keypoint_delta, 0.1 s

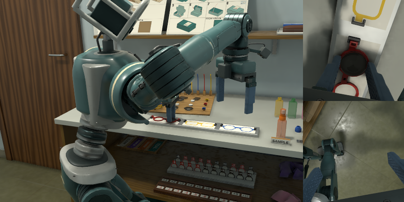R 214 278 802, 0 100 0, 42 0 -91, 110. L 70 533 1365, 0 100 0, -39 0 -92, 43. Base. Camera 1365, -1 31 95, 100 5 0

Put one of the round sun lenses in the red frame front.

R500500500 L501501499494500493502500511 B500500500
